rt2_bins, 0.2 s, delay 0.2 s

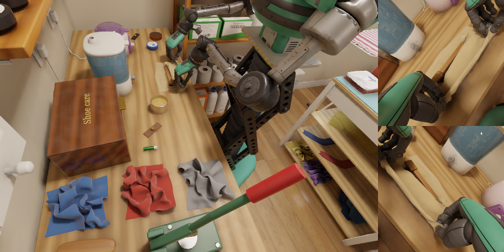R 300 -318 32, -10 -4 -99, 94 32 -11, 0, tips 16 46 121, 21 57 126, 4 54 125, -12 50 122, -28 52 109. L 291 -112 33, -16 6 -99, -93 32 17, 0, tips 15 -46 121, 20 -57 126, 4 -54 124, -12 -51 122, -28 -53 109. Base. Camera 492 596 614, -21 -59 -78, -97 22 10

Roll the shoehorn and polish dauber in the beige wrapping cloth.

0 128 128 127 128 128 128 224 127 104 135 129 145 132 127 141 130 128 140 128 128 139 128 127 128 127 128 128 128 223 126 151 135 129 110 132 128 116 130 128 116 128 128 118 128 128 128 128
